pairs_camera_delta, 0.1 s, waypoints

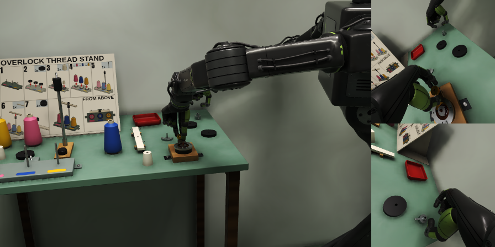R 45 -68 1586, -7 93 37, -90 -22 37, 17, tips 17 25 107, 18 70 108, 6 44 74, -10 40 66, -22 39 60. L -14 35 1285, 3 94 34, 30 31 -90, 26, tips 15 -27 124, 24 -67 126, 6 -67 125, -10 -40 66, -21 -39 60. Base. Camera 1332, -1 -94 -34

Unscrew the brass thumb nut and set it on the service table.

R: position x=+0 y=+0 z=+0 rotation rx=+0.1 ry=-0.3 rz=-0.5 grip=+1 thumb thumb_x=+0 thumb_y=-1 thumb_z=+0 index index_x=+1 index_y=+0 index_z=-1 middle middle_x=+0 middle_y=+1 middle_z=-1 ring ring_x=+0 ring_y=+0 ring_z=-1 little little_x=+0 little_y=+0 little_z=-1 | L: position x=+0 y=-1 z=+1 rotation rx=+0.8 ry=+13.7 rz=+4.9 grip=-3 thumb thumb_x=+0 thumb_y=-2 thumb_z=+0 index index_x=+0 index_y=+3 index_z=+0 middle middle_x=+0 middle_y=+3 middle_z=+0 ring ring_x=+0 ring_y=+0 ring_z=+0 little little_x=+0 little_y=+0 little_z=+0 | base forward=+0 left=+0 turn_left=+0.0
